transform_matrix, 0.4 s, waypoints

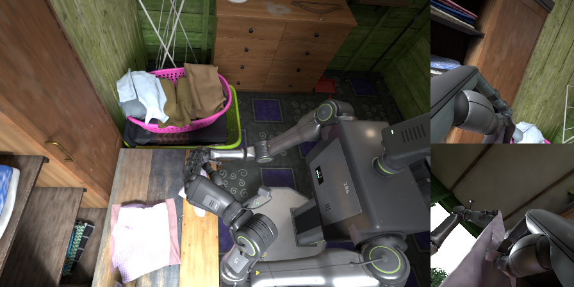R 610 -92 695, 22 94 26, -7 -25 97, 0, tips 18 49 149, 26 63 150, 4 59 150, -15 57 144, -32 60 130. L 610 -5 1015, 12 -88 -46, -94 4 -33, 0, tips 16 -49 149, 26 -60 149, 4 -61 149, -15 -58 145, -33 -60 130. Camera 624 276 1616, -8 -49 -87, -100 2 8
right matrix: -0.973 -0.073 0.220 0.610 0.231 -0.247 0.941 -0.092 -0.015 0.966 0.257 0.695; gripper: 0.000; thumb: 0.018 0.049 0.149; index: 0.026 0.063 0.150; middle: 0.004 0.059 0.150; ring: -0.015 0.057 0.144; little: -0.032 0.060 0.130
left matrix: -0.313 -0.942 0.122 0.610 -0.470 0.041 -0.882 -0.005 0.826 -0.333 -0.455 1.015; gripper: 0.000; thumb: 0.016 -0.049 0.149; index: 0.026 -0.060 0.149; middle: 0.004 -0.061 0.149; ring: -0.015 -0.058 0.145; little: -0.033 -0.060 0.130

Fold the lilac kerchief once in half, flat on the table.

right matrix: -0.983 0.149 0.108 0.584 0.108 -0.012 0.994 -0.164 0.150 0.989 -0.004 0.698; thumb: 0.019 0.067 0.142; index: 0.024 0.053 0.146; middle: 0.005 0.054 0.147; little: -0.032 0.059 0.130
left matrix: -0.408 -0.912 0.037 0.588 -0.403 0.144 -0.904 -0.003 0.819 -0.384 -0.427 0.952; thumb: 0.019 -0.065 0.143; index: 0.025 -0.051 0.147; middle: 0.005 -0.058 0.148; ring: -0.015 -0.057 0.145
